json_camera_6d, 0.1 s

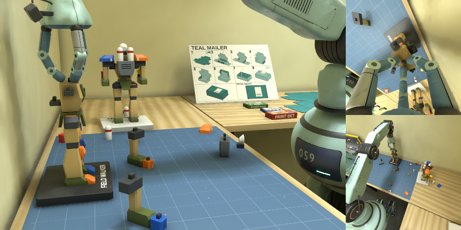R -205 -80 675, 0 97 24, -66 -19 73, 19, tips 0 -18 146, 15 9 146, -15 9 147. Base. Camera 1099, 0 -97 -23
{"arm": {"position": [-0.205, -0.080, 0.675], "rotation": [-0.754, 0.158, -0.638, -0.657, -0.186, 0.730], "gripper": 0.019, "thumb": [0.000, -0.018, 0.146], "index": [0.015, 0.009, 0.146], "middle": [-0.015, 0.009, 0.147]}, "base": [0.000, 0.000, 0.000]}

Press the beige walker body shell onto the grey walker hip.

{"arm": {"position": [-0.206, -0.070, 0.678], "rotation": [-0.754, 0.163, -0.637, -0.657, -0.185, 0.730], "gripper": 0.020, "thumb": [0.000, -0.018, 0.147], "index": [0.015, 0.009, 0.147], "middle": [-0.016, 0.009, 0.147]}, "base": [0.000, 0.000, 0.000]}
